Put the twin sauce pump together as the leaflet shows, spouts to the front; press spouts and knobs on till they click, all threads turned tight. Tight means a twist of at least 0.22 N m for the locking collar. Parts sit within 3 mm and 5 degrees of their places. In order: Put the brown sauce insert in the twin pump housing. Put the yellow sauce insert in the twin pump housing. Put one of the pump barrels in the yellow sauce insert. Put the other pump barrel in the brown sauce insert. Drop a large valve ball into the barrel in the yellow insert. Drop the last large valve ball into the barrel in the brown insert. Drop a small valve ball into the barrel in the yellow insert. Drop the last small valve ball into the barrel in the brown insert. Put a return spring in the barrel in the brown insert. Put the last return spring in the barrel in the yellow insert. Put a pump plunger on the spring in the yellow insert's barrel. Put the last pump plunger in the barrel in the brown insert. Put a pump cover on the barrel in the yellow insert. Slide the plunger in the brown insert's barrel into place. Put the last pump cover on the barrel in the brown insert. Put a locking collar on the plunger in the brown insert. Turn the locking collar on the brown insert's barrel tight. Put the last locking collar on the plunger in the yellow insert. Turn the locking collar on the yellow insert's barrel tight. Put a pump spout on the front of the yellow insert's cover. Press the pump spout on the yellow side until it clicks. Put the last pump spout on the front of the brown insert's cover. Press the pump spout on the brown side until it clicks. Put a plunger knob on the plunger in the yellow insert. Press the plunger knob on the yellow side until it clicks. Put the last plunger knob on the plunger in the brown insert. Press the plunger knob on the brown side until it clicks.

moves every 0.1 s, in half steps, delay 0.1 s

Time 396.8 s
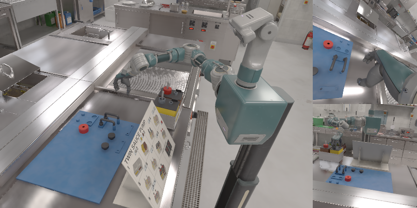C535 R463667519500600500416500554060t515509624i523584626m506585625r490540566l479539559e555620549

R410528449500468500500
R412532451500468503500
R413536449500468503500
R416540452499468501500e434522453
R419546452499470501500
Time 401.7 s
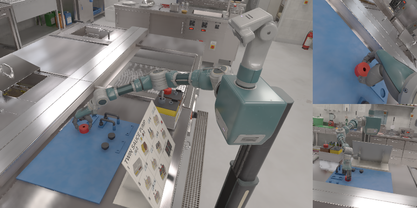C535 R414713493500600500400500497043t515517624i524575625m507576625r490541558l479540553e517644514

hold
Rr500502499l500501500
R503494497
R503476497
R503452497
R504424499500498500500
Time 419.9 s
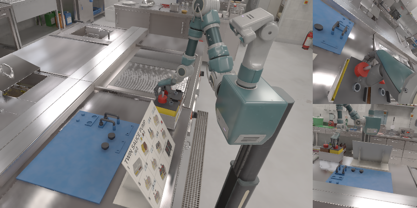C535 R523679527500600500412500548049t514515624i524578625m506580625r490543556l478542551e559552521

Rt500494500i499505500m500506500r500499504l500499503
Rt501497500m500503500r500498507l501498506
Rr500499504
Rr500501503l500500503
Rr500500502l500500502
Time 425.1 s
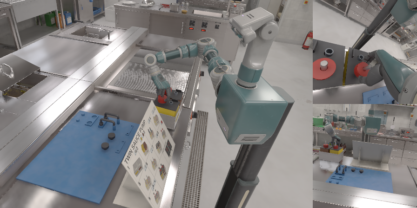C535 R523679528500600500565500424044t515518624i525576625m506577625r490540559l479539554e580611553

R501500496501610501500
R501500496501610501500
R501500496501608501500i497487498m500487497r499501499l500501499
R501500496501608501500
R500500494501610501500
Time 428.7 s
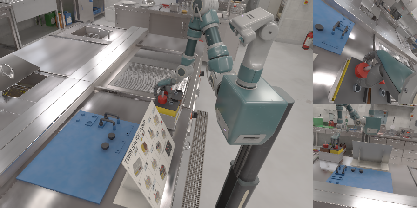C535 R522679527500600500412500547062t515508624i524585626m506585626r490540565l478539559e558552520

R501498499500458500500
R501498499499446501500
R504498499499452501500e583522544
R503500497500460500500
R501500496500464500500
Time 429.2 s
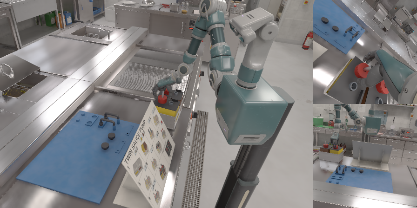C535 R522679527500600500402500519061t515509624i524585626m506585626r490540566l478539559e571554527

R500500497500464500500
R500498497500464500500
R501498499500466500500
R501500499501470501500
R500500497501472501500e605604538
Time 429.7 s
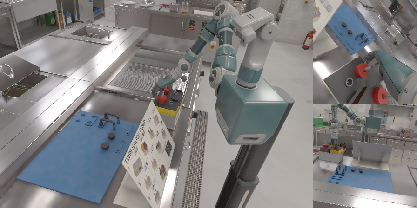C535 R522679527500600500401500484061t515509624i524585626m506585626r490540566l478539559e598569538

R499500496500472500500e578592528
R497498494500472500500
R497498494500472500500e530556515
R497498497500472500500
R500498497500472500500
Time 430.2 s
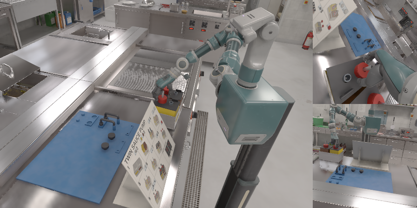C535 R523679527500600500407500463061t515509624i524585626m506585626r490540566l478539559e610583542

R499500499500464500500
R499500499501434499500
R499500499499404499500
R499498499499388499500
R499498499499386499500
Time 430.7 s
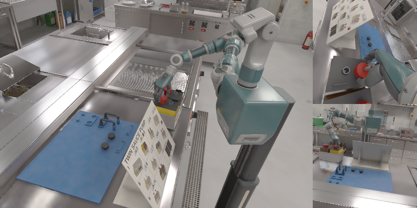C535 R523679528500600500435500424061t515509624i524585626m506585626r490540566l478539559e609598547

R499500499500386500500
R500500497500386500500
R501500499500386500500
R503500497501386499500
R504502499501386499500
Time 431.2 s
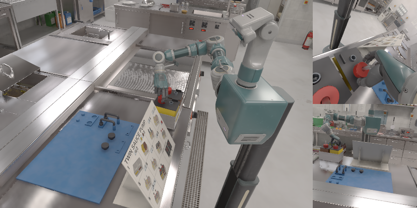C535 R522679528499600499529500404061t515509624i524585626m506585626r490540566l478539559e588608553

R503502500501388499500
R503500500501388499500
R501500499501392499500t500504500i500497500m500496500
R503500497501406499500t500505500i500496500m500495500
R504500499501430499500i500496500m500494500
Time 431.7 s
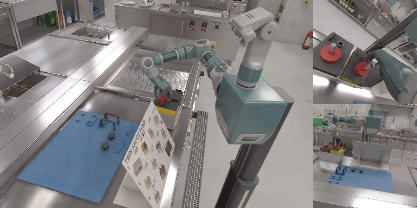C535 R522679528500600499596500471060t515510624i524584626m506585626r490540566l478539559e572614553

R504500499500464500500t500504500i500495500m500494500
R503500500500488500500t500504500i500495500m500494500
Rt500504500i500495500m500499500
Rt500499500i500494500
Rt500506499i499497499m500495498
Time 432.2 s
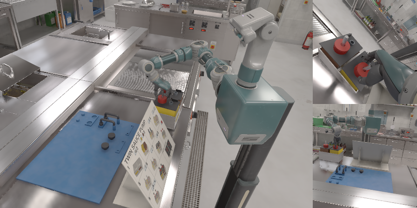C535 R523679528500600499600500503048t515515625i524578626m506578626r490540566l478539559e569616552

Rt501516497i499493498m500489497r500500497l501500498
Rt502526494i498489497m500487496
R501498496501520501500t502526494i499488498r500500497l501500497
R501498496501546501500t502526494i499487498m500486496r500500497
R503498497500576500500i499486498r500500497l500500498
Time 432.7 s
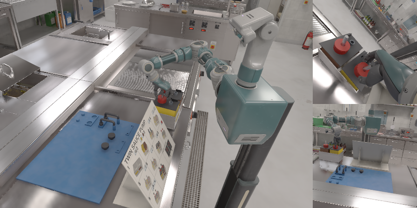C535 R522680528500600500600500499044t515517624i524576625m506576625r490540563l479539557e569616552

R503498497500596500500r500500497l500500498
R503498497500610500500r500500497l500500498
R503498497501612501500
R503500497501614501500t504526494r500501497l500501498e572472500
R504500496501612501500
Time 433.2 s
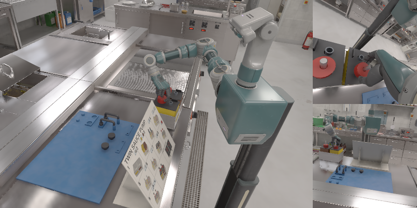C535 R522680528500600500567500426044t514517624i525576625m506576625r490540559l479540554e579611553

R501498496500612500500
R503500497500612500500i498487498r499501499l500501498
R504500496501614501500
R504500496501614501500e587458473
R503500494501612501500m500487497r500502499
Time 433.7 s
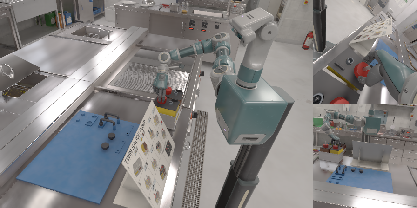C535 R522680528500600500474500403044t515517624i524576625m506575625r490541556l478541551e599601550

R503500494501612501500
R503500494501590501500
R503500494500558500500
R500500494501538499500
R500500494501532499500
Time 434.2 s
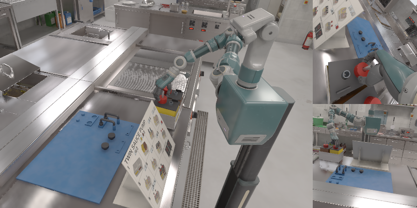C535 R522680528500600499411499454044t515517624i524576626m506576625r490543556l478541551e610587543

R500500494503530500500
R501500496500530500500
R501500496500532500500
R501500493500534500500
R501500493500538500500
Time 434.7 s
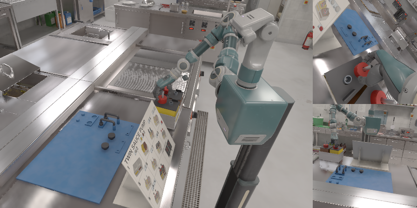C535 R522680528500600500402500481044t515517624i524576626m506575625r490543556l478541551e599570539

R500500494500540500500
R500500497501540499500
R500500497501540499500
R501500499500544500500
R501500499500554500500e427486471
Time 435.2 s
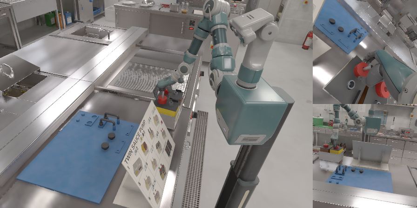C535 R522680527500600500401500515044t515517624i524575626m506575625r490543556l478541551e572555528

R503500497501556499500t503519497i498491499m500491498
R501500496501538499500t501506500i500497500m500497500
R501498496t500499500i500501500m500501500
Rt500499500i500502500m500501500
Rt501499500i500502500m500502500
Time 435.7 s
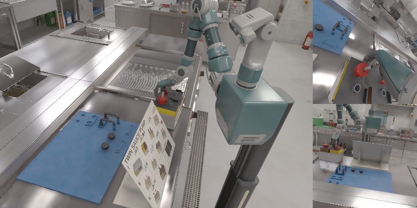C535 R522680527500600500412500548047t514515625i524576626m506576626r490543556l478541551e558552521

Rt501498500i500502500m500502500
Rt501495500i500506500m500506500r500499502l500499501
Rt500494500i500507500m500509500r500498504l500499503
Rt500496500m500506500r500497505l501498507
Ri499502500m500502500r500499506
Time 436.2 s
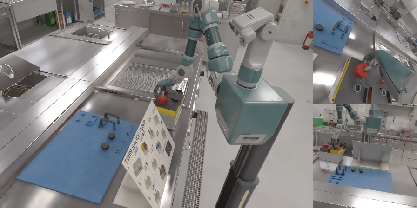C535 R522680527500600500412500547060t515509625i524584626m506585626r490541559l478540553e558552521

Rl500500503
Rr500501503l500500502
Rr500500502l500500502
Rr500500502
hold
R501500499500494500500r500499501
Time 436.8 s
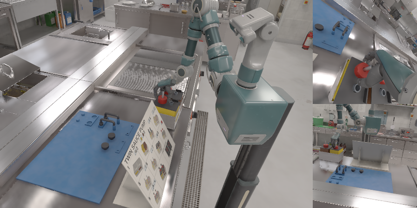C535 R522680527500600500412500547062t515508625i523585626m506585626r490541565l478539559e558552521

R501500499500472500500
R501498499500450500500
R503498497499448501500
R504498499500456500500
R503500497500460500500
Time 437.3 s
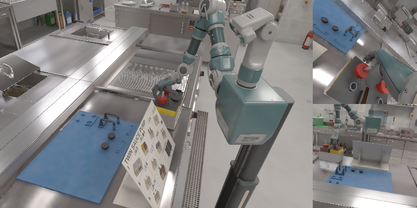C535 R522680527500600500402500519062t515508625i523585626m506585626r490540566l478539559e568554526

R501500496500462500500
R501500496499462501500
R501498499500464500500
R501498499500468500500
R501498499501472499500e611600541
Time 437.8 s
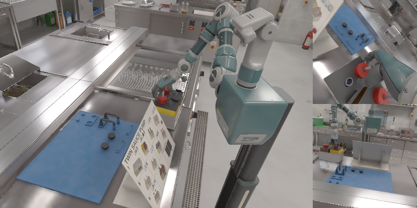C535 R523680527500600500401500483062t515508625i523585626m506585626r490540566l478539559e596567538

R499500496500472500500e587596531
R497500494500472500500
R496500493500472500500e537562516
R497498494500472500500e523550514
R499498496500472500500
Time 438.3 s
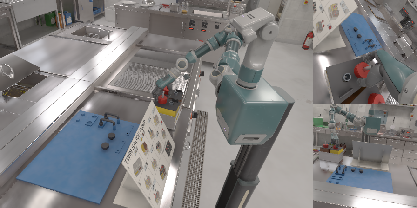C535 R523680527500600500407500462062t515508625i523585626m506585626r490540566l478539559e609583542

R499498499500470500500
R500500500500444500500
R500500500500412500500
R499498499500390500500
R499498499499386499500
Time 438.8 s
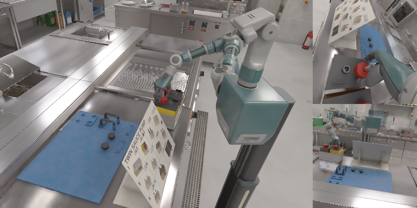C535 R523680527500600500438500421062t515508625i523585626m506585626r490540566l478539559e610597547

R497498497499386499500
R500500497500386500500
R501500496500386500500
R503502497501386499500
R503502500501386499500
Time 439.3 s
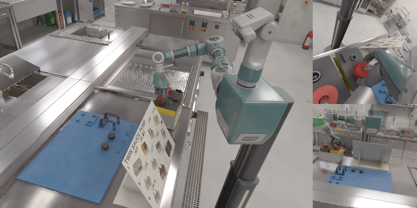C535 R522679527499600499533500406062t515508625i523585626m506585626r490540566l478539559e590608553

R503502500501386499500
R503500500501388499500
R503500497501388499500t500502500i500499500m500497500
R503500500501402499500t500505500i500496500m500495500
R504500499501422499500m500494500
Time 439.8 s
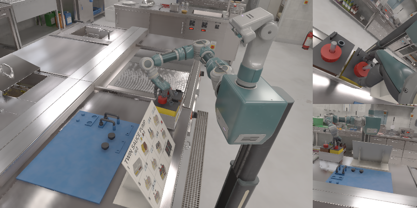C535 R522680528500600499597500475060t515509625i523584626m506584626r490540566l478539559e572614553

R504500499500454500500t500504500i500496500m500494500
R503500497t500504500i500495500m500494500
Rt500504500i500495500m500499500
Rt500504500i500495500
Rt500500499i500499500m500498499
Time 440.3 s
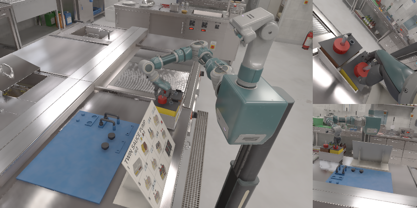C535 R523680528500600499600500503048t515515625i523578626m506578626r490540566l478539559e569616552

Rt501508499i500495499m500492498r500500499l501500499
Rt501518497i499490498m500488497r500500497l501500497
R501500499501512501500t502526494i499486497m500486496
R503498497501536501500i499488498r500500497l501500497
R503498497500566500500t503526494i499487497m499486496r500500497l500500498
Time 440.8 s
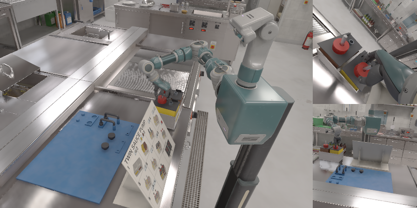C535 R522680528500600500600500497044t514517624i524576625m506576625r490540563l479539557e569616552

R503500497500592500500l500500498
R503500497500606500500r500500497l500500498
R503498497501612501500
R503498497500614500500i498487498r500501497l500501498
R503500497500614500500e575470497
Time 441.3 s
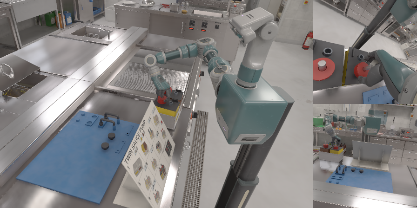C535 R522680528500600500564500423044t515517624i524576625m506575625r490540559l479539554e578611553

R503500497500612500500
R501498496501612501500r499501499l500501499
R501500496501612501500
R501500496501614501500e587462476
R503500497501614501500r500501499l500501499
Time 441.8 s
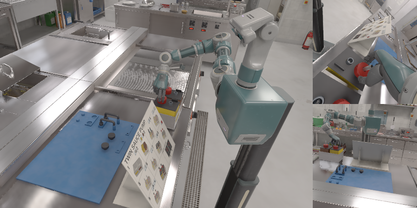C535 R522680527500600500461500408044t515517624i523576625m505575625r490541557l478541552e602600550

R503500497501612501500
R501500496500598500500
R500500494500568500500
R500500494500542500500
R500500494503532500500
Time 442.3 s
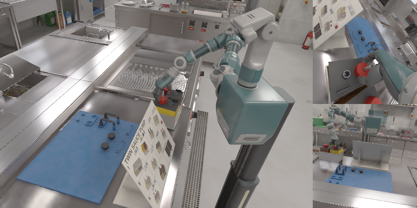C535 R522680527500600499410500456044t515517624i523576625m505575625r490542556l478542551e610588544

R501500496503532500500
R501500496500532500500
R500498494500532500500
R501498493500532500500
R500500494500536500500e389422462
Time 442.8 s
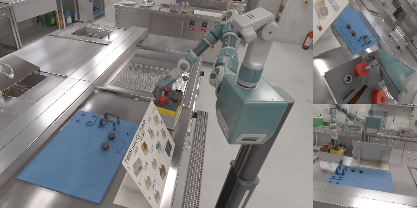C535 R523680528500600500402500482044t515517624i523576625m505575625r490542556l478542551e599571539

R500500494500540500500
R500500497501542499500
R500500497500542500500
R501500499500542500500
R503500497500550500500
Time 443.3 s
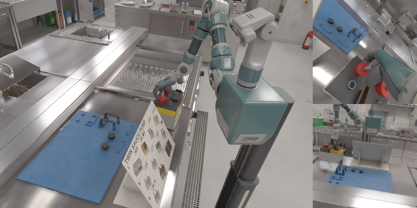C535 R522680527500600500402500521044t515517624i523575625m505575625r490542556l478542551e569554527

R503500497501558499500t502521496i499489498m501490498r500501500
R501498496501544499500t501508499i500496499m500496499
Rt500499500i500501500m499500500r500499500
Rt501499500m499501500r500499500
Rt501499500i500502500m500502500
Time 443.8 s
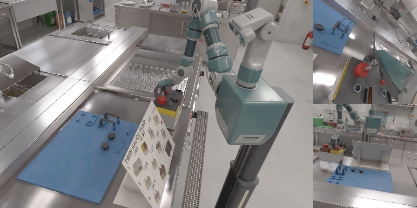C535 R522680527500600500412500548047t514515624i524577625m505577625r490542556l478542551e558552521

Rt501498500i500502500m500502500
Rt500495500i500505500m500505500r500500501l500500501
Rt500494500i500507500m501507500r500500503l500498504
Ri500505500m501505500r500499503l500499503
Rr500499506l501498505
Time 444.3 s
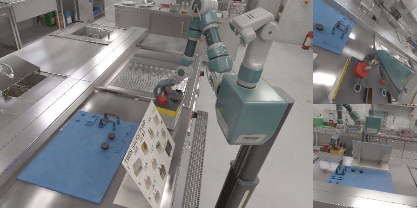C535 R522680527500600500412500547059t514510624i524584625m506583625r490541558l478541553e558552521

Rr500499505l500500503
Rt501500500r500500504l500500503
Rr500500502l500500502
Rr500500502
Rr500500502
R501498499500498500500l501500501
R501498499500476500500
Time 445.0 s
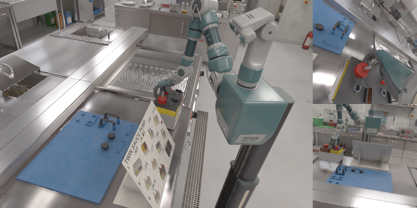C535 R522680527500600500412500547061t515508624i524584625m506584625r490540565l478540558e558552521

R503500497500452500500l501499501
R504500499499446501500
R504500499499454501500e581522540
R501498499500460500500
R500498494500462500500
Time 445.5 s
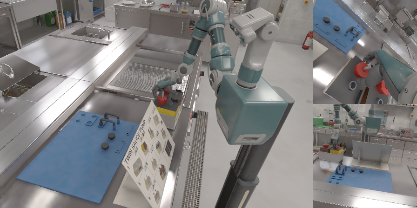C535 R522680527500600499401500513061t515508624i524584625m506584625r490540566l479539560e575556529

R500498494500462500500
R501500499500462500500
R503500500500466500500
R501500499501470501500e612598542
R499498496501472501500
